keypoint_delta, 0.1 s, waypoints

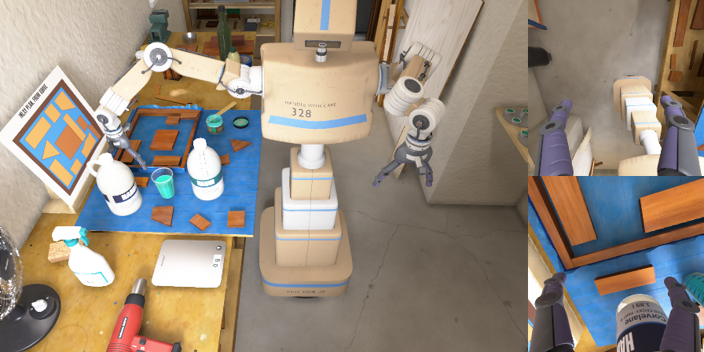R -553 970 1017, 0 100 0, 94 0 -35, 126, tips 0 -81 143, 0 80 143. L 373 771 705, 0 100 0, -100 0 2, 126, tips 0 75 146, 0 -74 147. Base. Camera 1056, -2 72 69, 100 3 0

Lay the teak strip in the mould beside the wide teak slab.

R509504469490500455508500540t500500500i500500501 L500500500499500500499500500 B500499501
